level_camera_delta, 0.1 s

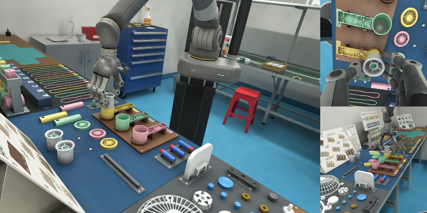R -172 396 893, 1 100 -3, -60 -1 -80, 45, tips 0 -35 176, 30 32 178, 0 33 179, -30 33 178. Base. Camera 502, 5 42 91, 99 -12 0

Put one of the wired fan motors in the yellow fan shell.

R499502499503507499498t500501499i500500500m500499500r500500500 B500500500
